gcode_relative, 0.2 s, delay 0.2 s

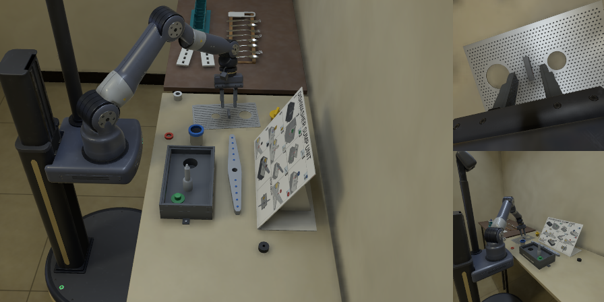R 494 293 50, 4 -36 -93, -99 -11 0, 38. Base. Camera 482 -1328 1332, 0 73 -69, 100 1 2

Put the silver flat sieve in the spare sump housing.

G91 G1 X0.1 Y-2.8 Z-7.1
